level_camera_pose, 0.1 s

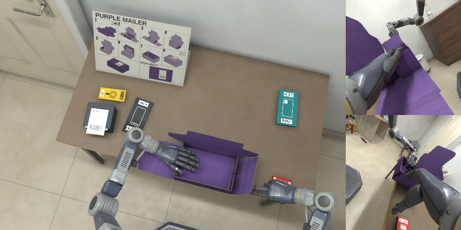R 352 1399 132, -30 95 9, -91 -31 28, 96, tips 15 -12 123, 24 104 125, 6 106 125, -10 40 67, -21 39 59. L 12 1488 266, 46 85 -27, -81 52 27, 29, tips 53 -104 74, 27 -144 97, 4 -153 102, -18 -145 98, -40 -123 86. Base. Camera 2279, -1 95 32, 100 1 0
R588850283470595509409469528096t500500500i500500500m500500500r500500500l500500500 L503872316546585473419552527029t500500500i500500500m500500500r500500500l500500500 B500500500

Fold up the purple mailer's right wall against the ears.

R580846289478597505406478524096t500501500i500502500m500502500 L503875316544585471418551526033t508504502r500501500l498499496
